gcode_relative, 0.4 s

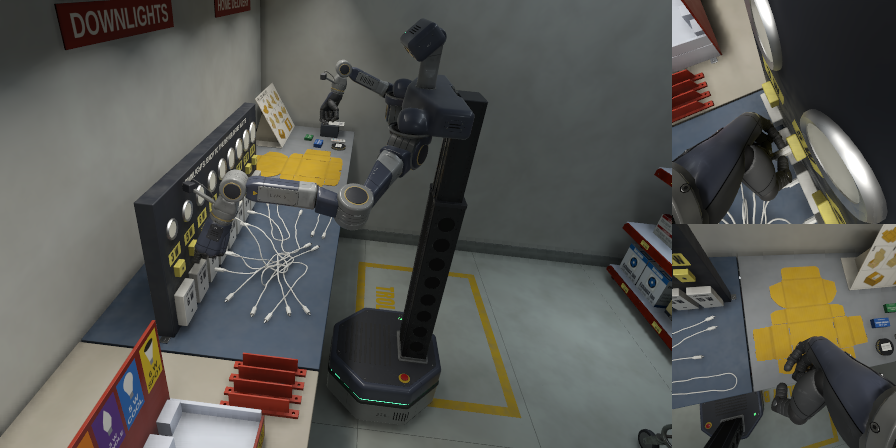R 357 -386 302, -27 51 -82, 69 -49 -53, 10, tips 17 29 106, 18 65 108, 6 43 75, -10 41 66, -21 39 59. L 624 473 177, 39 -52 -76, -8 -84 53, 2, tips 15 -35 105, 18 -60 109, 7 -45 63, -10 -43 56, -22 -42 51. Base. Camera 224 1400 850, 3 -86 -50, -99 -9 8

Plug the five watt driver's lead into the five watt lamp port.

T1 G91 G1 X-0.4 Y0.1 Z0.2 A0.0 B0.0 C0.0 S9.4
T2 G91 G1 X-6.9 Y3.1 Z9.6 A-0.1 B0.5 C0.5 S33.4
T2 M100 (thumb) -0.8 20.8 7.8
T2 M100 (index) -3.4 -25.2 6.5
T2 M100 (middle) 0.0 1.0 5.9
T2 M100 (ring) 0.1 1.4 4.5
T2 M100 (little) -0.5 1.3 4.2
M100 (base) 0.0 0.0 0.1
